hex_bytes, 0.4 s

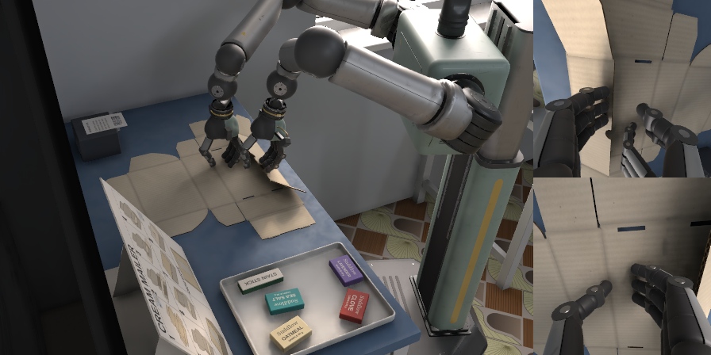R -114 999 1330, -6 100 -2, 90 6 42, 26, tips 0 -23 145, 23 21 146, 0 20 146, -23 20 146. L -11 960 1265, -25 96 -12, -87 -28 -40, 37, tips 0 29 145, 23 -25 145, 0 -26 145, -23 -26 145. Base. Camera 1820, 1 62 78, 100 -1 0

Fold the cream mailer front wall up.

7FC80A7F7800800800BE680080080080080D81180081680380080F8057FE7FC85480B7F2804B1C8008008008007D58188007F180B8007EE812800800800
